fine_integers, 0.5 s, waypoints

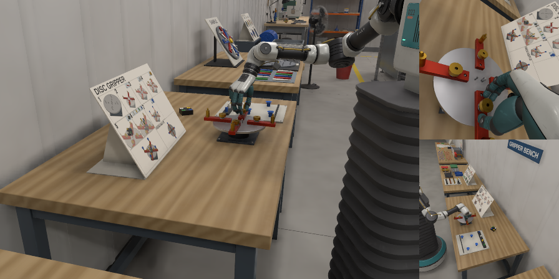R 424 -444 911, 0 -1 -100, 72 69 -1, 31, tips 15 24 124, 24 69 125, 7 70 125, -10 40 66, -22 39 59. Base. Camera 680 933 1327, -8 -93 -36, -100 9 1
42389,-44390,91150,12333,28837,-156,3071,1515,2386,12432,2353,6902,12533,664,7013,12540,-1006,4043,6590,-2161,3909,5908,0,0,0

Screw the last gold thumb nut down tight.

42479,-44291,91199,-1040,31355,-72,3047,1533,2410,12429,2354,6895,12534,663,7002,12539,-1010,4046,6607,-2139,3909,5910,10,11,3
